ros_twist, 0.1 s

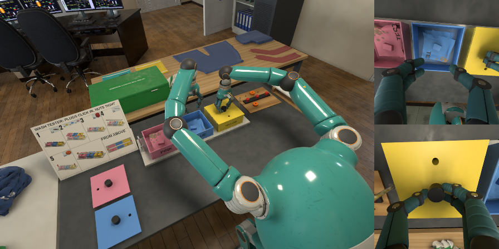R 603 -36 107, 0 0 -100, 0 100 0, 23, tips 0 -23 145, 12 18 146, -12 17 146. L 602 165 205, 0 0 -100, 0 -100 0, 49, tips 0 34 146, 12 -32 147, -12 -32 147. Base. Camera -93 468 850, 66 -25 -71, -43 -90 -9

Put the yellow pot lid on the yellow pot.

right_twist: {linear: {x: 0.000, y: 0.000, z: 0.005}, angular: {x: 0.00, y: 0.00, z: 0.00}}
right_gripper: {position: 0.024}
right_thumb: {thumb_x: 0.000, thumb_y: -0.038, thumb_z: 0.006}
right_index: {index_x: 0.000, index_y: 0.032, index_z: 0.006}
right_middle: {middle_x: 0.000, middle_y: 0.032, middle_z: 0.006}
left_twist: {linear: {x: 0.000, y: 0.000, z: 0.000}, angular: {x: 0.00, y: 0.00, z: 0.00}}
left_gripper: {position: 0.049}
left_thumb: {thumb_x: 0.000, thumb_y: 0.000, thumb_z: 0.000}
left_index: {index_x: 0.000, index_y: 0.000, index_z: 0.000}
left_middle: {middle_x: 0.000, middle_y: 0.000, middle_z: 0.000}
cmd_vel: {linear: {x: 0.000, y: 0.000}, angular: {z: 0.00}}
